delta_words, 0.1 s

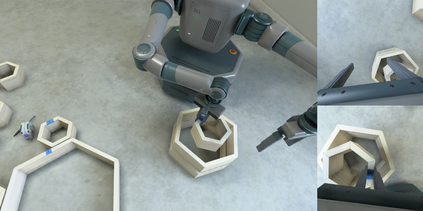R 283 779 456, 0 100 0, -73 0 68, 19. L 529 645 284, 0 100 0, -98 0 -21, 128. Camera 1005, 8 82 57, 100 -10 0

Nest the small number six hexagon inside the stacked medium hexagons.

R down 66 tipaway 0 close 19 L right 0
